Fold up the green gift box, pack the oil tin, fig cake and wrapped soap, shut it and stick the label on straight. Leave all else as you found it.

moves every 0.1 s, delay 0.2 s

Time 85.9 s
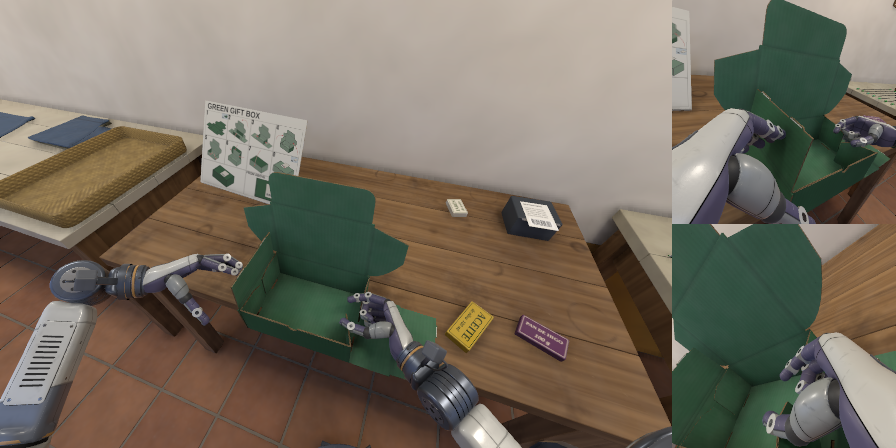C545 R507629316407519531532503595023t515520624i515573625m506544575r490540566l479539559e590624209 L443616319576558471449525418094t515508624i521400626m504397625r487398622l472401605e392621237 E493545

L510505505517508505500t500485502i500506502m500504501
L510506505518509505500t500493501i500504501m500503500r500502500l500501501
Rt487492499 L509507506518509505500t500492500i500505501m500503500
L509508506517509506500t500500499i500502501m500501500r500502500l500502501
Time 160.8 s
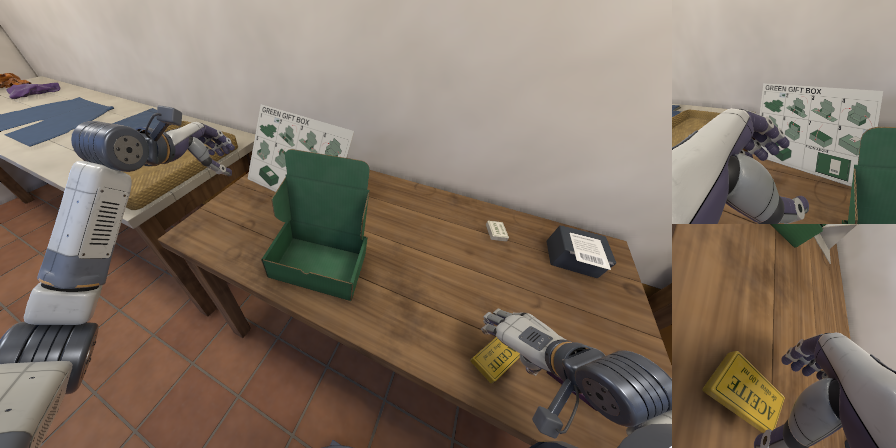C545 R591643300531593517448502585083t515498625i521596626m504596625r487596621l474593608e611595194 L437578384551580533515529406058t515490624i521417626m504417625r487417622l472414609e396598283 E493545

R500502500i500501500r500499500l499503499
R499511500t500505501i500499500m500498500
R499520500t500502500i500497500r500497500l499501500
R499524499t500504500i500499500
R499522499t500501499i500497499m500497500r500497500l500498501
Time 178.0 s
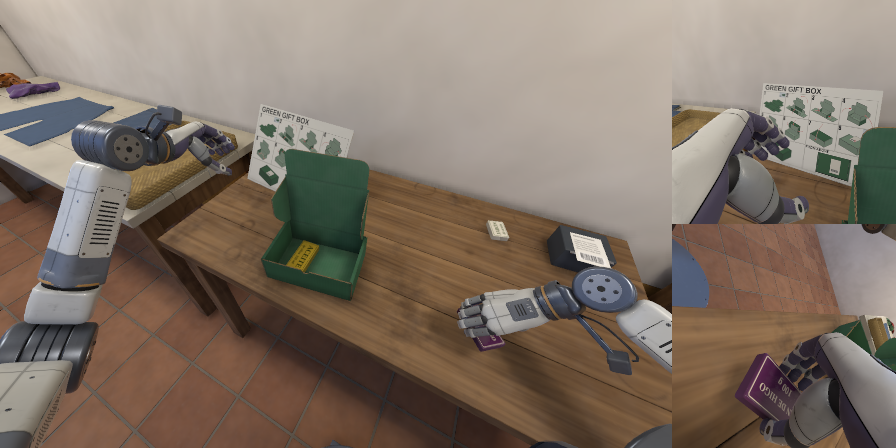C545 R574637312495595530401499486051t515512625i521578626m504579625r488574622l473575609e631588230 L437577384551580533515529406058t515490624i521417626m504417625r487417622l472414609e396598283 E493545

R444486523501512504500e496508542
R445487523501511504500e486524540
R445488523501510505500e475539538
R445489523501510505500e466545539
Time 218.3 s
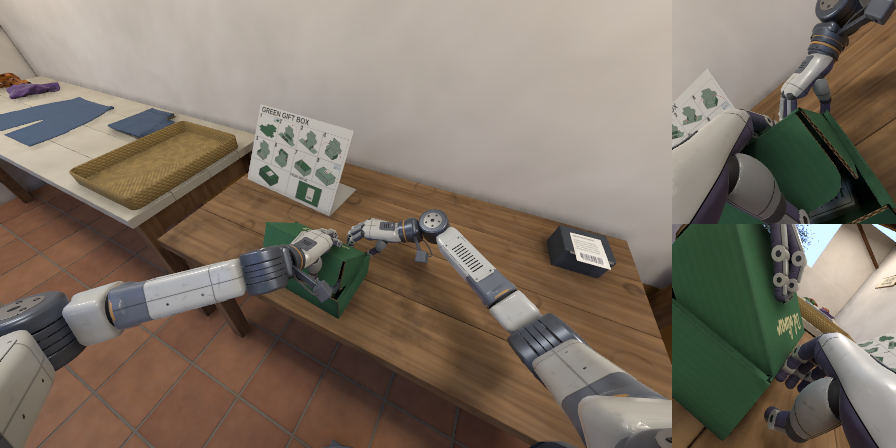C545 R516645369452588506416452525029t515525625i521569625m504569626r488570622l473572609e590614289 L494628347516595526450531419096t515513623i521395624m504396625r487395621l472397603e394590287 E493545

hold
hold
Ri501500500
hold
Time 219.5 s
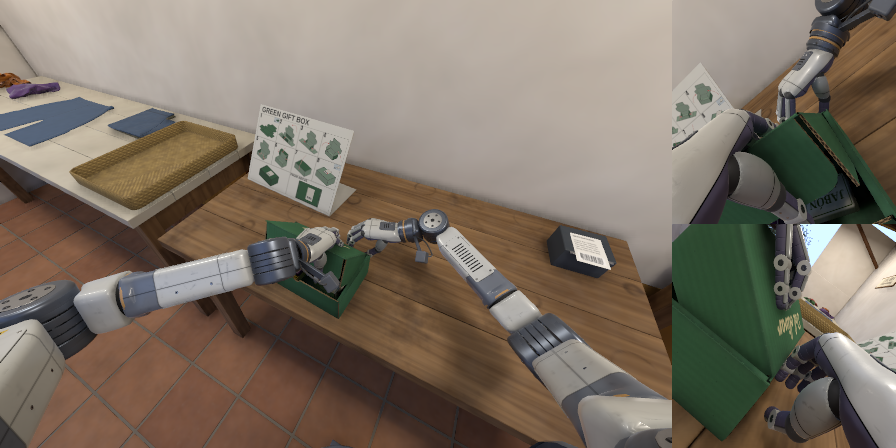C545 R516645370452588506416452525029t515525625i521569626m504569626r488570622l473572609e590614289 L495628348513597522450526417093t514505625i521398625m504397625r487400621l472401605e397588290 E493545

L497496495
L497496495r500501500
Ri499500500 L497498495
L497501495t500495501i500505501m500503500
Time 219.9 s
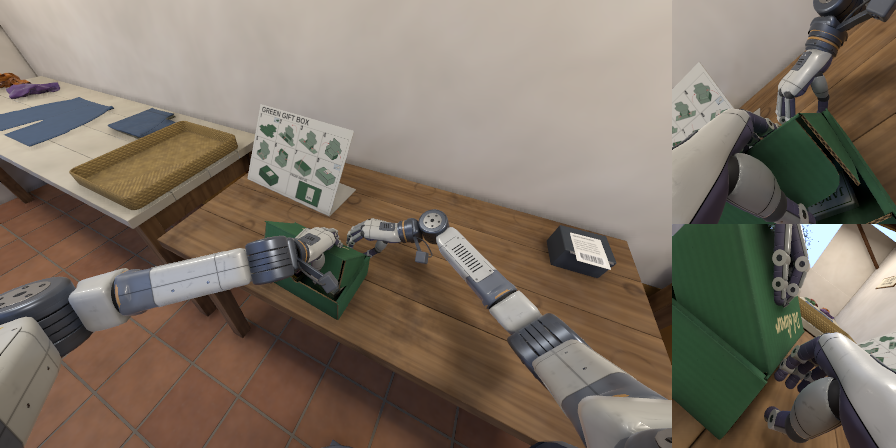C545 R516645369452588506416452524029t515525625i522569626m504569626r488570622l473572609e590614288 L494627346512597521450524417092t515504625i521398625m504397626r487400622l472401605e396587291 E493545

L497502495t500494501m500504500
L497504494t500493502i500506502r500502500
L496507493i500507502m500505500l500501500
L496507493t501493501r500503501
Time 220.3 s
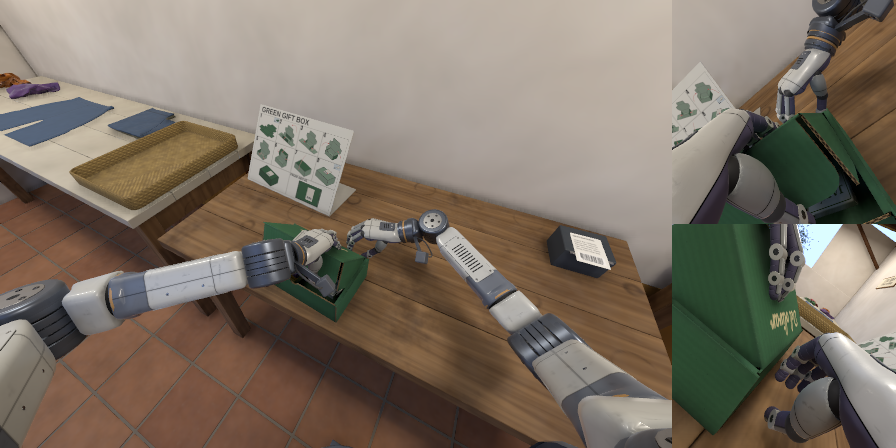C545 R516645369452588506416452524029t515525625i521569626m504569626r488570622l473572609e590614288 L493627344512597521450525417091t515504625i521398625m504397626r487399622l472401605e395587289 E493545

Lt501494501i500506502
Lt500497500i500504501m500503500r500501500
Lr500499500
hold
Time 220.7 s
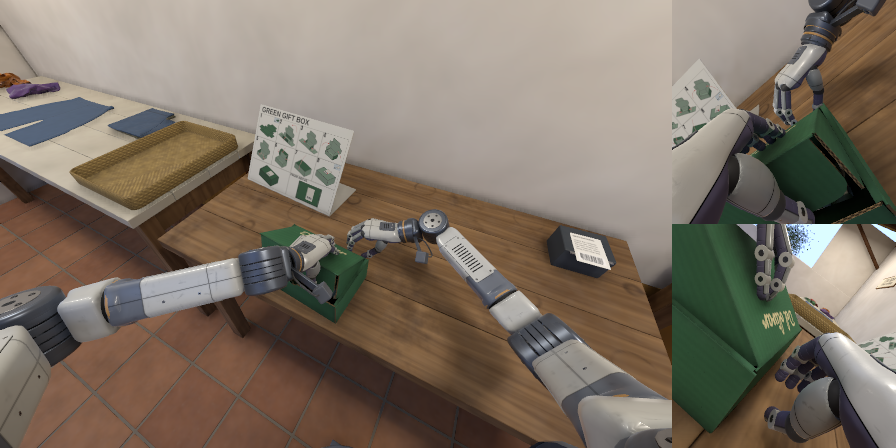C545 R516645369452588506416452524029t515525625i521569626m504569626r488570622l473572609e590614289 L492629343512597521450524417087t515502626i521400626m504399625r487401622l473403605e394588288 E493545

Lm500501500
hold
L500502500498500501500
L499505499495501503500l500500501
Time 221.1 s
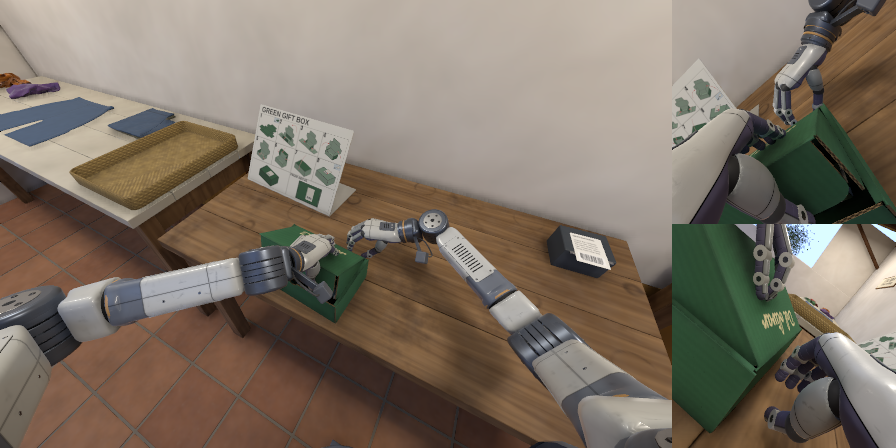C545 R516645369452588506416452524029t515525625i521569626m504569626r488570622l473572609e590614288 L492629343512597521450524417088t515504625i521401626m504400625r487400622l473402605e394588288 E493545

R505500501500502500500 L498507497494502503500t500497500i500501500
R516500503500506498500 L496509493t500499500i500499500m500499500
R528499503501511497500t500499500m500501500 L494510491499501501500t500502500i500498499m500498500r500498500l500499499
R537498499501515496500 L494511489501500500500t500503500m500497500r500497500l500497499
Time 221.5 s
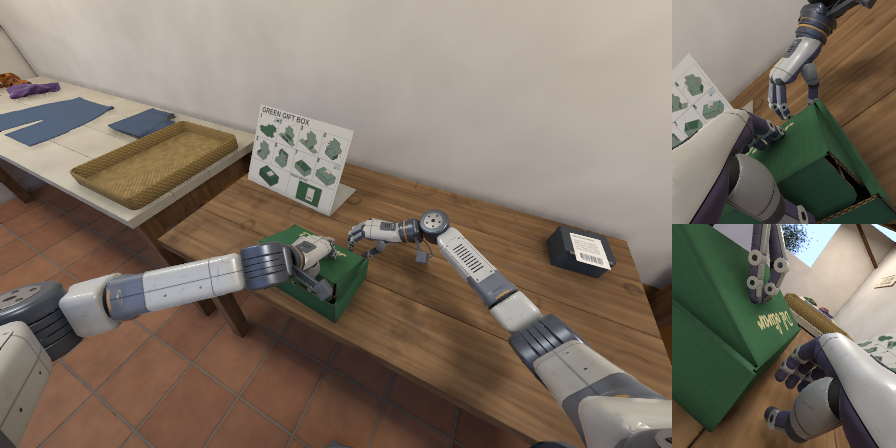C545 R517645370452588507416452526029t515525625i521569626m504569626r488570622l473572609e590614288 L492630342510598516448519417089t515504625i521401626m504400625r487400622l473402606e394587289 E493545

R541498495502519495500 L494512489502500499500t500501500m500499500r500499500l500498499
R543497494502520495500 L494513490503500498500t500502500m500498500r500498500l500498499
R542497494503520495500 L495512493503500498500t500503499m500497500r500497500l500498499
R544497495503520496500 L496512495503500498500t500503499i501499500l500499500
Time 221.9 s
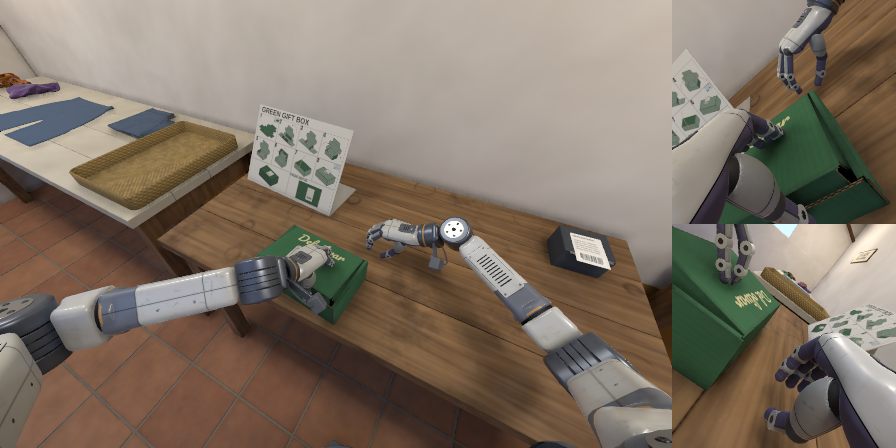C545 R534644369462590519422457545031t515524625i521569626m504570626r488570622l473572609e604612277 L489635338511598518448521417093t515506625i521400626m504397625r487398622l473400605e391590284 E493545

R546498494504520497500 L498510496503500499500
R548498493504520497500 L499506498i501499500l500499500
R549498492504521497500i500501500r500501500l500501500 Li500501500
R550497492505521498500
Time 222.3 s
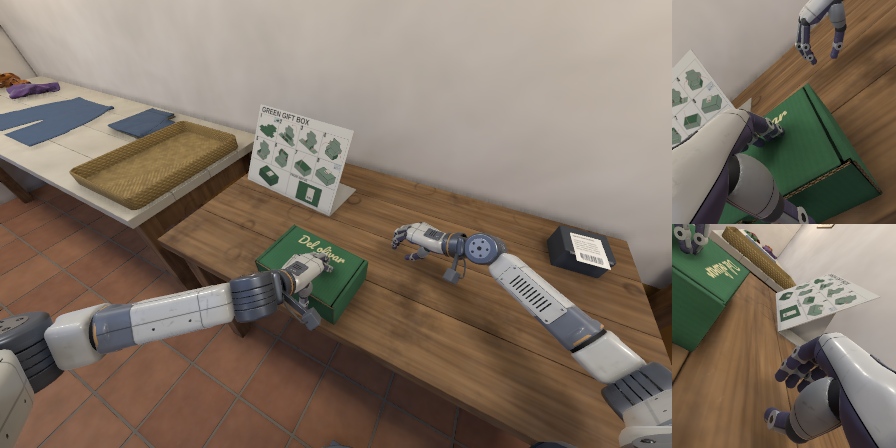C545 R553643367474591533435458563031t515524625i521569626m504570626r488570622l473572609e616607263 L488638336513597522448526418096t515509624i521397625m504393625r487395622l473399604e389593280 E493545

R551498491506520498500t500499500 L500501500499500500500i500503501m500502500
R553498490507519499500
R554499490507519499500 Li500504501m501502501
R556499489508519500500 Lm501502501
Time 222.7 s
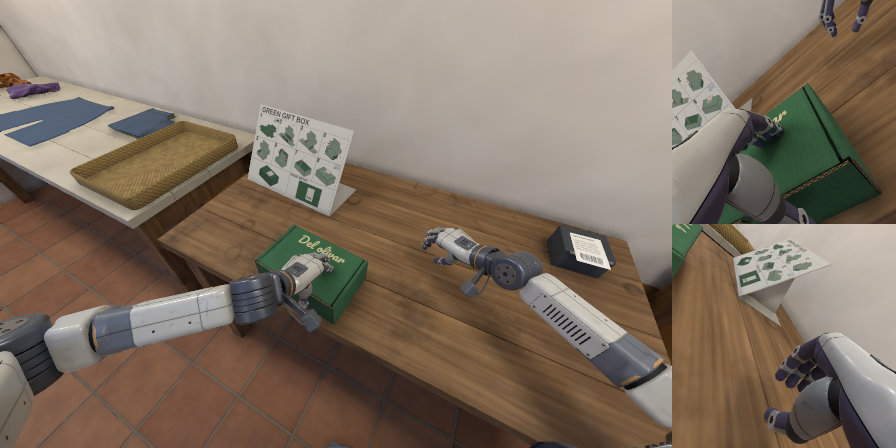C545 R573642364486588545453454575032t515523625i521570626m504570626r488571622l473573609e622604249 L488638336514597522449526418096t515509624i521396625m504393625r487395622l472398603e389593280 E493545

R556499488508518500500i500501500m500501500 Li500504501m501503501
R556499488509517500500
R556500488509516501500 Li500504501
R556500488510516501500
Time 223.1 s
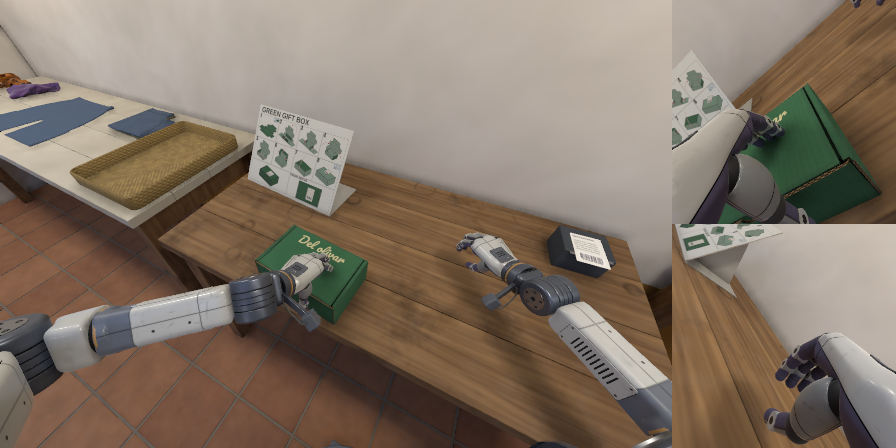C545 R596641360499582557473445579033t515523624i521571626m504571626r488571622l473573609e619608233 L488638336514597522449526418096t515509624i521398625m504394625r487395622l472398603e389593280 E493545

R556499488510515502500t500499500r500501500l500501500
R556500487510515502500 Li500505501
R556499487511514502500 Li500507501
R556500487511514502500 Li500508501
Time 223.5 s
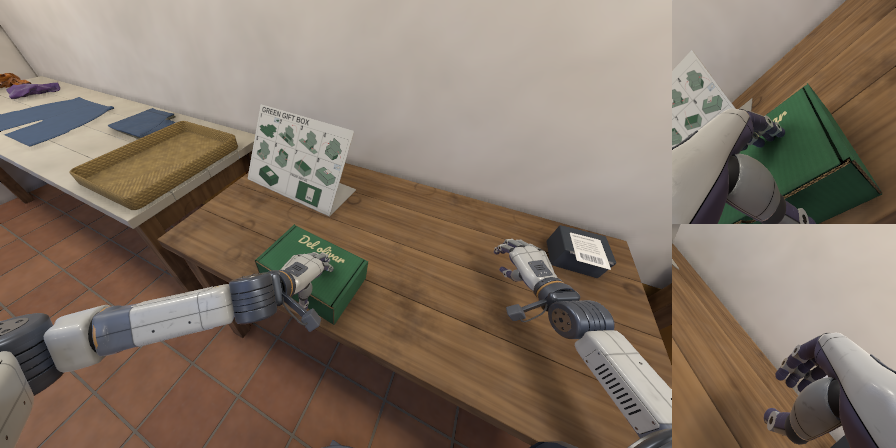C545 R616640356508575566488435575033t515523624i521571626m504571626r488572622l473574609e616610226 L488638336514597522449526418096t515509624i521398625m504394625r487395622l472398603e389593280 E493545

R557499488511514502500i500501500m500501500 Li500511502
R556499488511514502500 L499502500i500513503
R558499488511514502500t500499500l500501500 Li500514503
R557500489511514502500e502500506 Lm500499500
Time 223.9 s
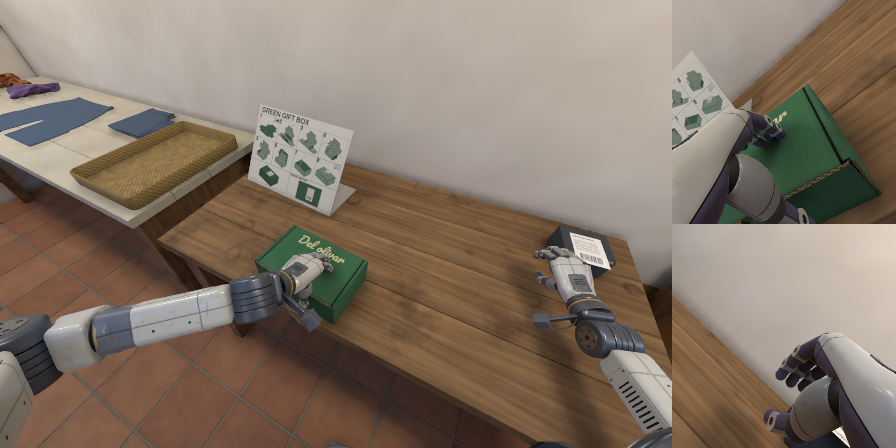C545 R642639350521563575505423564034t515522624i521572626m504572626r487572622l473574609e614610221 L488638336514597522448526418093t515509624i521405627m505396626r487395622l472398603e389593280 E493545

R555499490511513502500e502501510 Li500507501
R549500492509512502500e500503511
R537500494506510502500e499505510
R520499498503506501500e499503506
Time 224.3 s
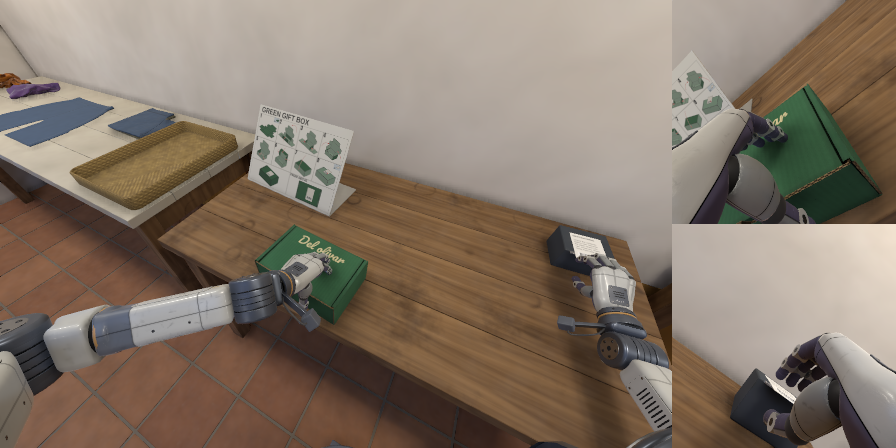C545 R661639346531554578517416551035t515522624i521572626m504572626r487572622l473575609e615609223 L488638336514597522448526418093t515509624i521407627m505395626r487395622l472398603e389593280 E493545

Re498502502
hold
R499501500500500500500
hold
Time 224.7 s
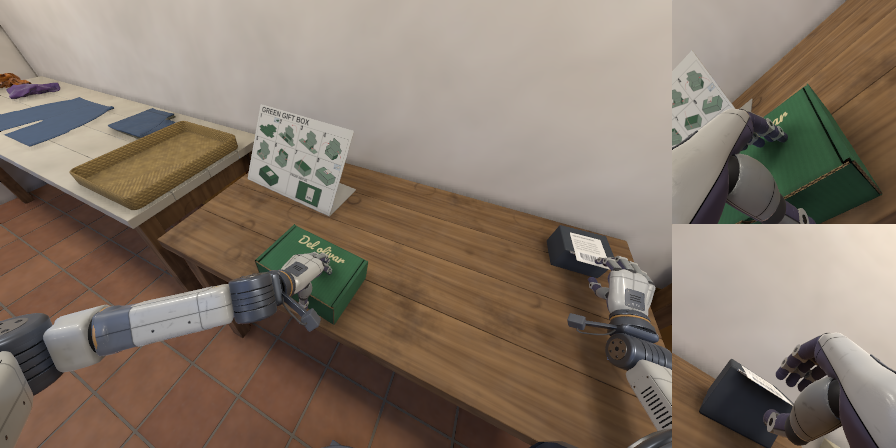C545 R669639345536551578521414547035t515522624i521572626m504572626r487572622l473575609e615610225 L488638336514597522448526418093t515509624i521406627m505395626r487395622l472398603e389593280 E493545

hold
Li499507500
hold
Li499508501
Li499506501
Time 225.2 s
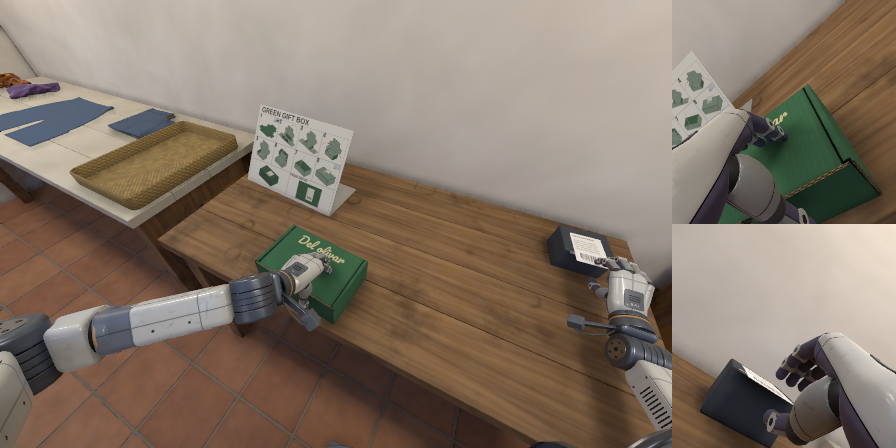C545 R669639345536551578521414547035t515522624i521572626m504572626r487572622l473575609e615610225 L488638336514597522448526418093t515509624i521407627m505395626r487395622l472398603e389593280 E493545

hold
hold
hold
hold
Li500506501
hold
hold
hold
Li500508501
hold
hold
hold
Li500507501
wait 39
R504501511l500499500
R509503520t500501500i500499500m500499500r500498500l500498500
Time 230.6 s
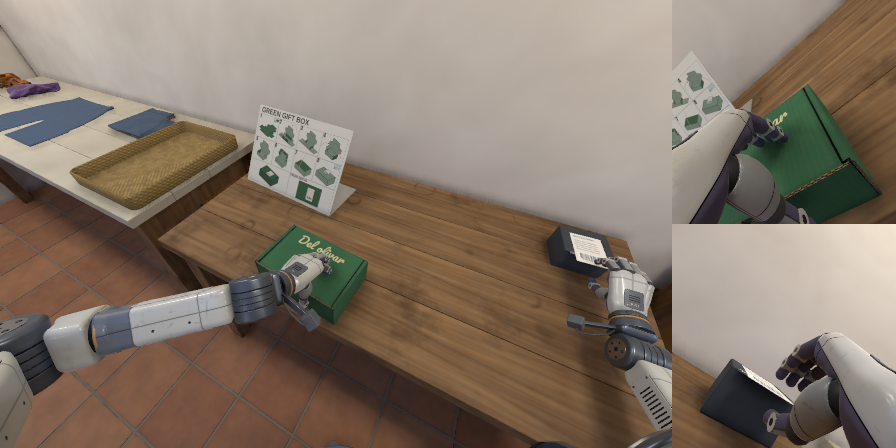C545 R669639345536551578521414547035t515522624i521572626m504572626r487572622l473575609e615610226 L488638336514596522448526418093t515509624i521407627m505395626r487395622l472398603e389593280 E493545

R511502523t501506499i500496499m500497499
R508503517t500501500i500499500m500499500
R504500510t500506499i500497499m500498499
Rt500499500i500500501m501500500
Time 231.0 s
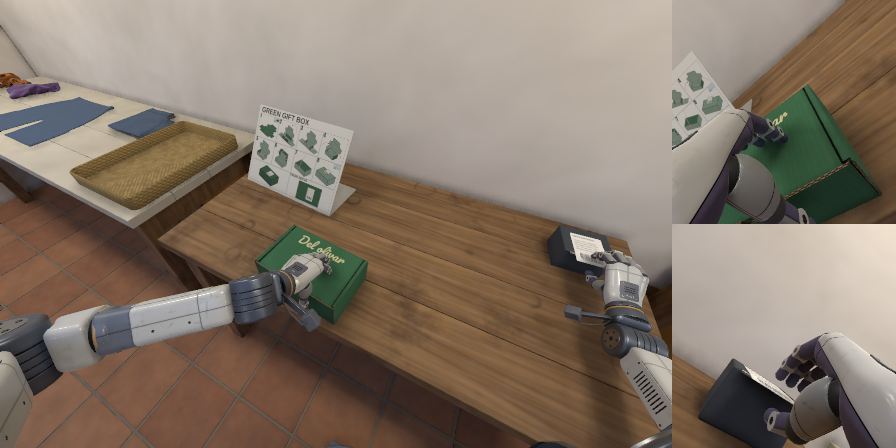C545 R672640352536551578521414546030t515524624i521570625m504570625r488570622l473573609e617610232 L488638336514596522448526418092t515509624i521408627m505395626r487395622l472398603e389593280 E493545

Rm500499500
R500500500t500502500i500496500m500495500r500494500l500496500 Li500506500
Ri500493499
Ri500493500m500495500r500494500l500495500 Li500507501
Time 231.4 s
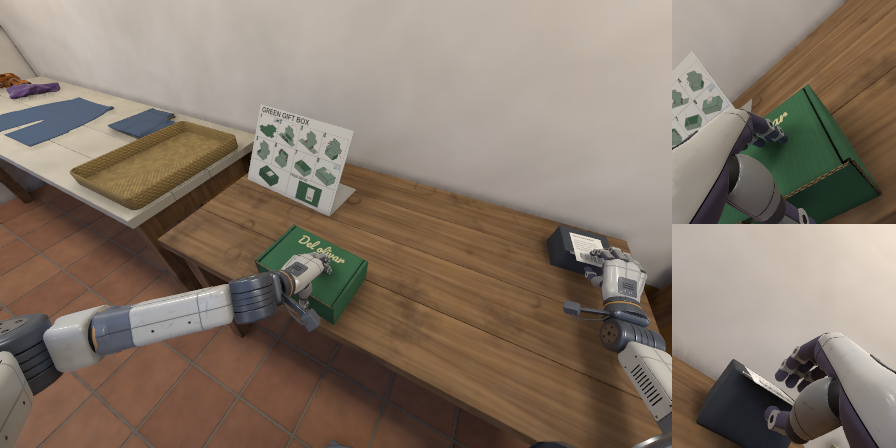C545 R673640353536551578521414547028t515525624i521569626m504568625r488569622l473572609e618610235 L488638336514596522448526418092t515509624i521408627m505395626r487395622l472398603e389593280 E493545

Rt500503500i500495500m500495500r500494500l500495500 Li500506501
Ri500495500m500495500r500494500l500495500
Rt500503501i500494500m500495500r500494500l500495500
Rt500503501i500495500m500495500r500494500l500495500
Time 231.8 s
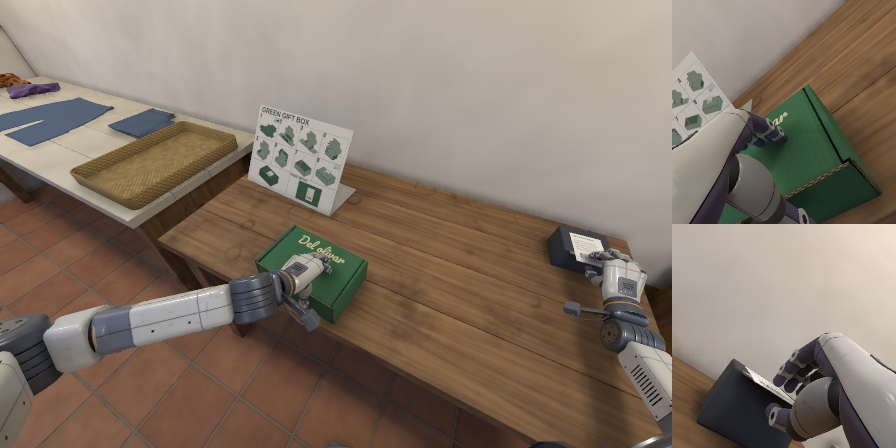C545 R673640353536551578521414547017t515529624i521561625m504561625r487561622l473566609e618610235 L488638336514596522448526418093t515509624i521407627m505395626r487395622l472398603e389593280 E493545

Rt500504500i500494500m500495500r500494500l500495500
Rt500506500i500494500m500495500r500494500l500495500
Rt500506500i500494500m500495500l500495500
Rt500505500i500499499m500495500l500495500
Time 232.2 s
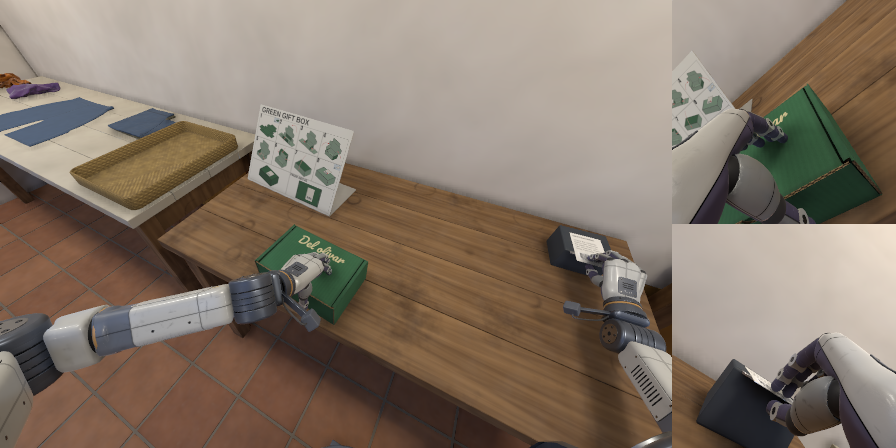C545 R673640353536551578521414547006t515534624i521555626m504555625r487553622l473559609e618610235 L488638336514596522448526418093t515509624i521408627m505395626r487395622l472398603e389593280 E493545

Rt500506500l500495500
Rt500507499m500500499
Rt500510497i500493498m500497498r500495499l500494500
Rt501516494i499488497m500493497
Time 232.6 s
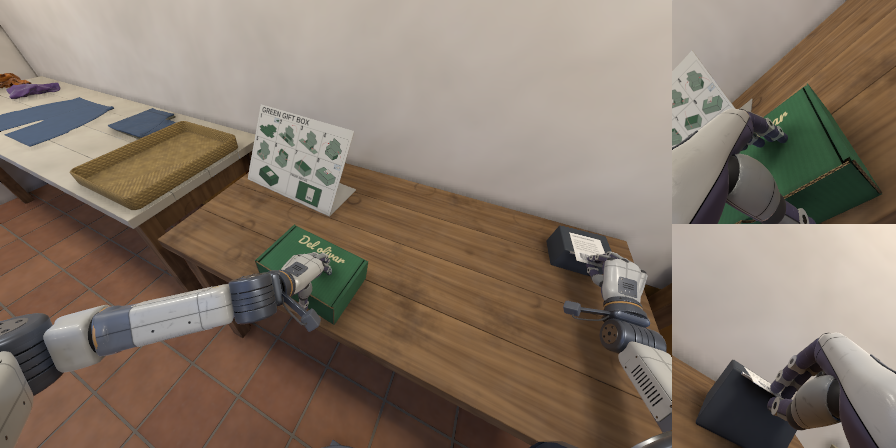C545 R673639353536551578521414547003t515536626i521554625m504554626r487551622l473554609e618610235 L488638336514596522448526418093t515509624i521407627m505395626r487395622l472398603e389593280 E493545

Rt502522491i499485495m501491496r501495498
Rr501495498
Ri498488495
hold
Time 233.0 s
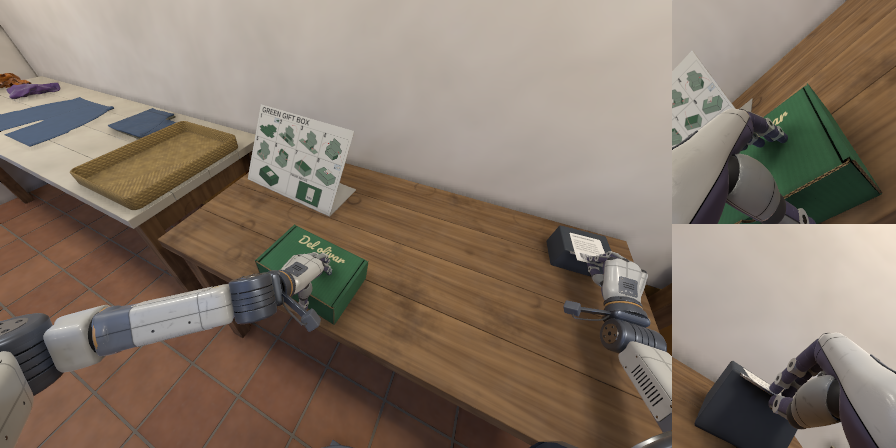C545 R673639353536550578521414546000t515539625i522551626m504552626r487550622l473549610e618610235 L488638336514596522448526418093t515509624i521407627m505395626r487395622l472398603e389593281 E493545

hold
Rr501495498
hold
hold
hold
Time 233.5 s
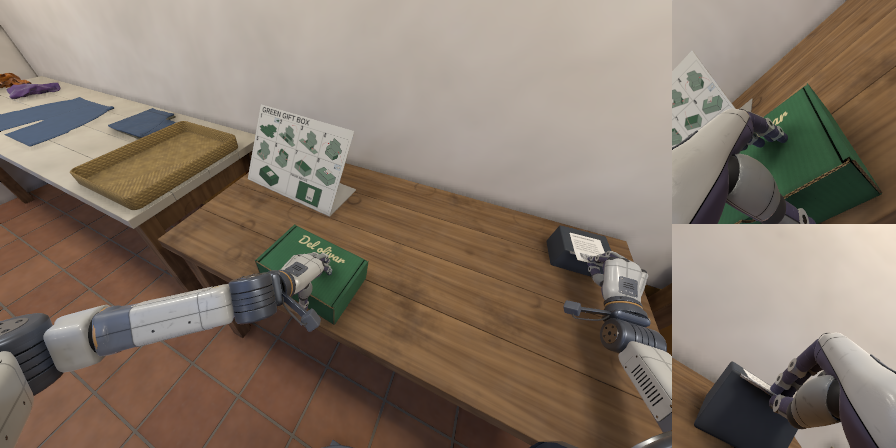C545 R673639353536550578520414546000t515539624i520551626m505552625r487549622l473549609e618609235 L488638336514596522448526418093t515509624i521407627m505395626r487395622l472398603e389593281 E493545

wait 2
Li499506500
hold
R501501501 L498497498i499506501
R501495502t503520491m500494497r502494497 L496487495t500497501m499503499r500502500l500502501e494490501
R502487503 L495483495499502501500t500498501m499502500e491485502
R502480505 L497484497499505501500t500498501i500495500m500503500r500504500e492483504
R503473506 L498490499499508501500i501490498r500502500l500497498
R503469508t503518493r500497498 L498492501499509502500t500501500i501489498m500501500r500499499l499497499
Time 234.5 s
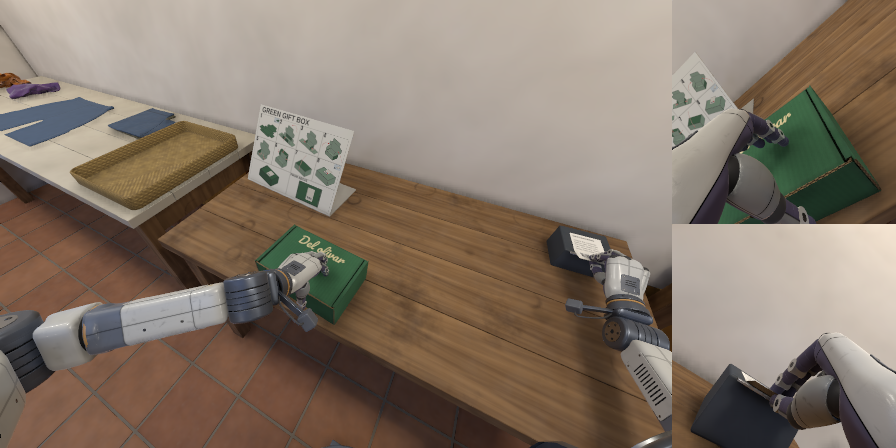C545 R673637354536551578521414547000t515540624i520550625m505551625r487549622l473549609e618609235 L487634335513597522448525419087t515508624i520413628m504397625r487397622l472399604e387590281 E493545

R503462505r500501500 L497494502498509502500t500499500i501493498r500502499l500502501
R500456501 L497494503498508502500t500493501i500497499m500501500r500505500l500505503
R494456495504499500500 L497494503499508502500t500496500i500498499m500504500l500505503
R485459490510496501500 L498494504499508502500i500499499r500504500l500501501
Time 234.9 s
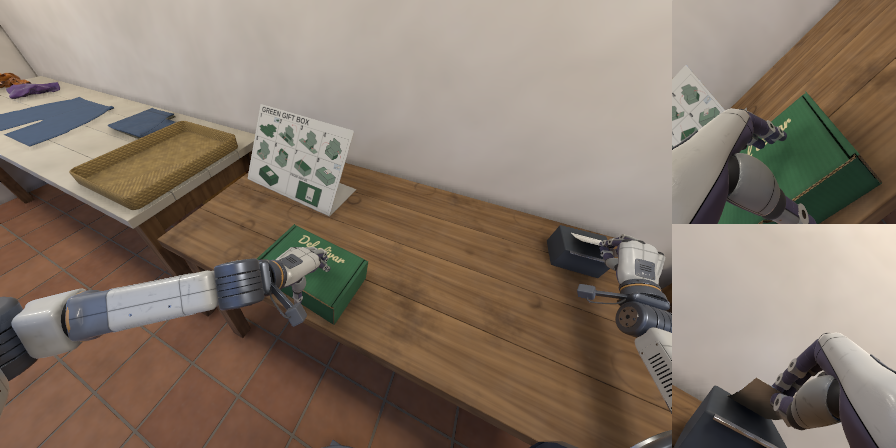C545 R674624356536551578521414547000t515541623i520551626m504551625r488544619l473549609e619608234 L486631334513597518438523425092t515507624i521403627m504398626r487398622l472397603e385584282 E493545

R478465488514492503500 L497495505499508502500t500500499i500501498m500504500r500503500l500503501
R475468489516489505500 L498494506499508502500t500498500i500502498m500504500r500504500l500504502
R476471492515487507500 L498495506499508502500t500496500i500503498m500505500r500504500l500504502
R477474494513486509500 L498495507500508502500t500496500i500500499m500505500r500504500l500502501
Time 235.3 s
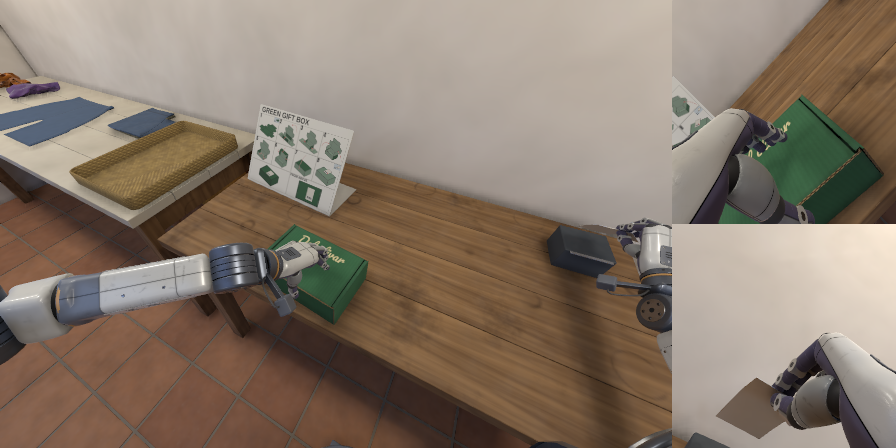C545 R669608353531543585520410538000t515541624i520551626m504551625r488546620l473549609e619607228 L485629336512598515430520431083t515503625i521405627m504402626r487404622l472403606e384578284 E493545

R478478497510485511500 L497495507500508502500i500504500m500505500r500504500l500503501
R479480499508485512500 L497495508500507502500t500497500m500505500r500504500l500503501
R480482501507484513500 L497496508499507503500t500497500i500504500m500505500r500504500l500504501
R480483502506484513500 L497496509500507503500t500497500i500504500m500505500r500504500e503481508
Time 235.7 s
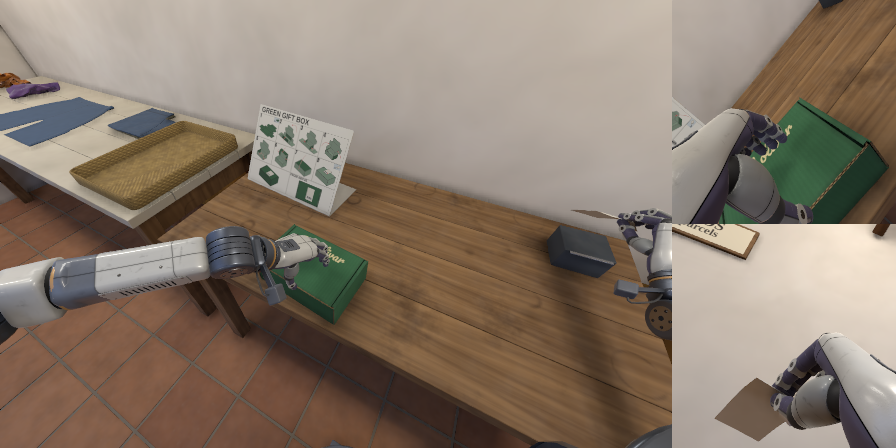C545 R659597351511529595525407526000t515541624i520551626m504551625r488546620l473549609e625597222 L484627338511598514422517440074t515498625i521409626m504408626r487409622l473408608e383572286 E493545

R480486504505484513500 L497496510500507502500t500497500i500504500m500505500r500504500l500504500e503483507
R480488504504484513500 L496495511500507502500t500496500i500504500m500505500r500504500l500504500
R479489505503484513500 L496496511500507502500i500504500m500505500r500505500l500504500
R477490506502484513500 L496495511500508502500t500495500i500504500m500504500r500505500l499504500
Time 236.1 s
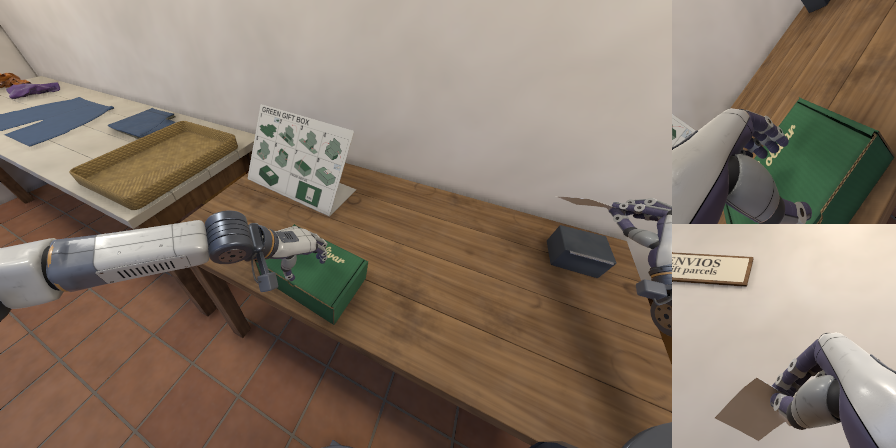C545 R650590352485521597536410525000t515541624i520551626m504551625r488546620l473549609e630587223 L483625342509599513416514447065t515495625i521414626m504415626r487414622l473413609e384566289 E493545

R475491507501484513500e509481514 L497496511500508502500i500505500m500504500r500505500l499504500
R474493508500483513500 L496496512500507502500t500495500i500505500m500504500r500504500l500504500
R470494509500483513500 L496497512500507502500i500505500m500505500r500504500l500504500
R467495509499484513500 L496496513500507501500t500495500i500505500m500504500r500504500l500504500
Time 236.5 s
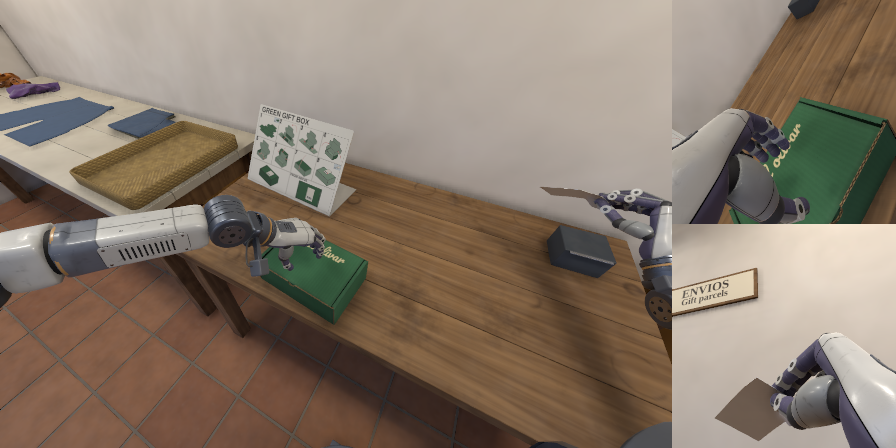C545 R638585354459512590546417532000t515541624i520551626m504551625r488546620l473549609e635578229 L481623347507599511410512458054t515490625i521420626m504421626r487421622l472419609e386562291 E493545

R460497510498484513500 L496496513500508501500t500498500i500502500m500501500r500504500l500504500e507499506
R453499510497484512500 L496497513499508501500t500492499i500505499m500502499r500506500l500505500e507499506
R446502510496486510500 L496497514500508501500t500495500i500505500m500505500r500504500
R443504509495489508500e501498516 L496497514500508501500t500494500i500505500r500504500l500504500
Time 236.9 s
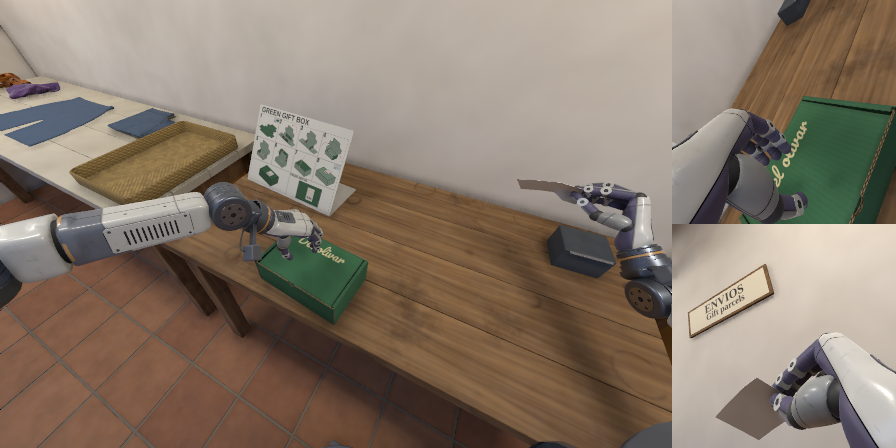C545 R623583358438504578552427544000t515541624i520551626m504551625r488546620l473549609e637574236 L479622352507599510406510467045t515485625i521425626m504425626r487426622l473424609e389561293 E493545

R442506507494493505500e500500513 L495496515500509501500t500496500i500504500m500505500r500503500l500503500
R441507504494496502500e498507509 L495497514499509501500t500495500i500504500m500505500r500504500l500504500
R442509502494499499500e494521503 L495497515499509501500t500495500i501504500m500505500r500504500l500504500
R443509501494502497500e490533499 L495497515499509500500t500495500i501504500m500505500r500504500l500504500
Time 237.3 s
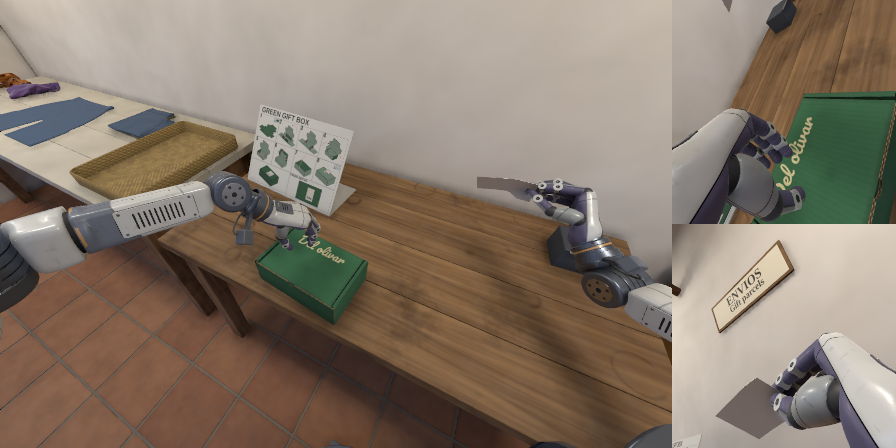C545 R603584361428501570552435555000t515541624i520551626m504551625r488546620l473549609e637573240 L478621356506599509403508477033t515479624i520431625m504430625r487431622l473428609e391563295 E493545

R449509500495503495500e485542496 L496497515499510500500t499495500i500505500m500505500r500504500l500504500
R456508499495504495500e482543495 L495497515499510500500t499495500i500505500m500504500r500504500l500504500
R465506498496504495500 L495497515498511500500t500495500i500505500m500504500r500504500l500505500
R470505498497504495500t504517493i500487494r500501501 L495498515498511500500t500495500i500504500m500504500r500504500l500504500
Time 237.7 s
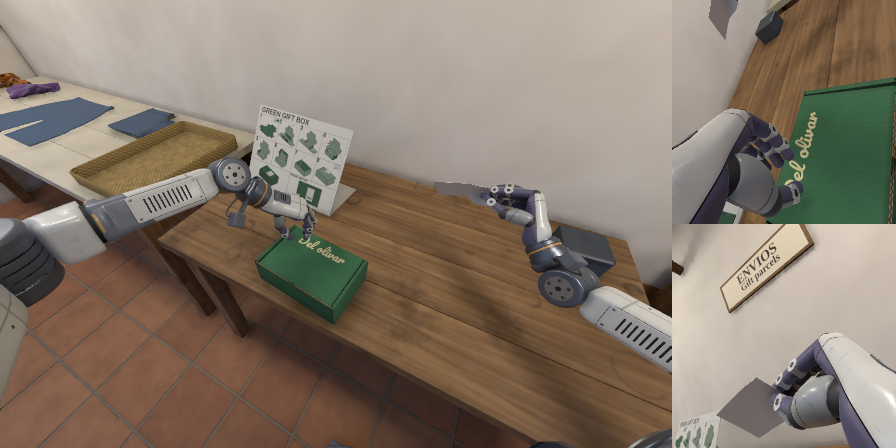C545 R579588361430510571551438559000t515541624i520551626m504551625r488546620l473549609e631589240 L476619363507600507401508491020t515472624i521437625m504437625r487436622l473434609e397565299 E493545

R470505498497504494500 L495498516498511499500t500495500i500504500m500504500r500505500l500504500
R467506498497506493500 L495497516498511499500t500495500i500504500m500504500r500504500l500504500
R462507497496507492500i496490495m500493496 L495498516497512499500t500495500i500505500m500505500r500506500l500505500
R458509496496509491500 L495498516497513500500t500495500i500506500m500505500r500506500l500505500
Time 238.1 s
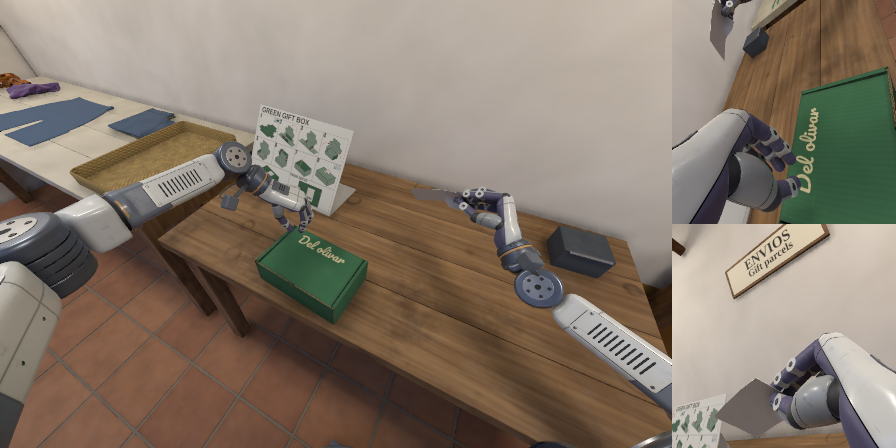C545 R568590361434516573551438560000t516541624i524550625m505552625r488547621l473549609e627597241 L474618368508600503400508504010t515467625i521442626m504441625r487441622l473439609e404566302 E493545

R454511495495511489500 L496498512498510500500t500495500i500506500m500505500r500506500l500505500
R451512495494512487500t503516494i499487495m500494497 L498499506t500495500m500504500l500504500
R449511494494513486500 L499500502500501500500t500497499i500503499m500502499
R447510493495513485500 Lt501491497i499505498m500503499
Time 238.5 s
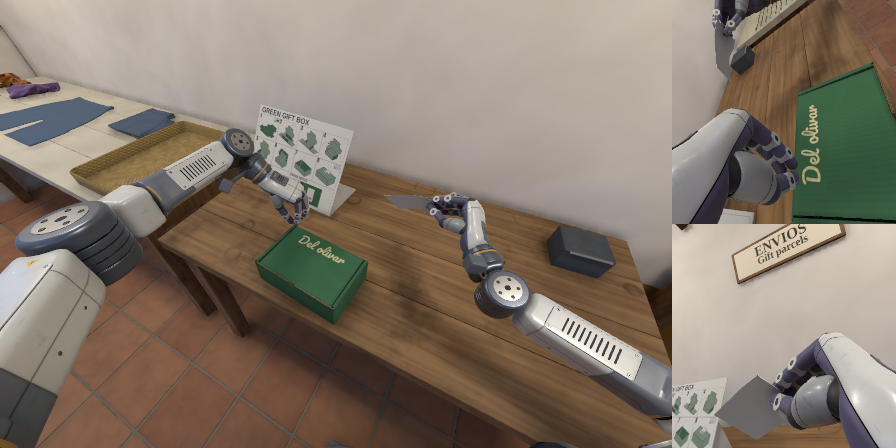C545 R550595359448530580551435557000t516541623i521551625m504551625r488547621l473549609e621603253 L472617374510600498403510520000t515460625i521448626m504448626r487448622l473445609e417566308 E493545

R449511493495514485500 Lt501486495i499508497m500504498
R451511493495514485500 L500500500t501494499i499504499m500502500
R453511493495514485500 Lt501496499i500503499m500501500
R453511493496514485500 Lt501498499
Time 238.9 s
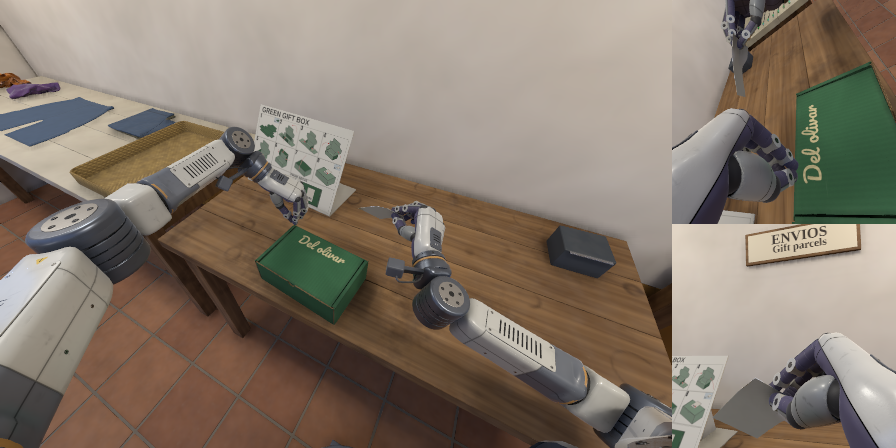C545 R533599358468542585548430553000t516540624i524550625m503551625r488547621l473549609e606617262 L472617374510599498403510521000t515458624i521449626m504450625r487449622l473447609e418566308 E493545

R455511493496514485500 Li500502499m500500499
R456510493496515485500 Lt500497499
R458510493496515485500
R459510494496514485500 Lt501495498m500501500
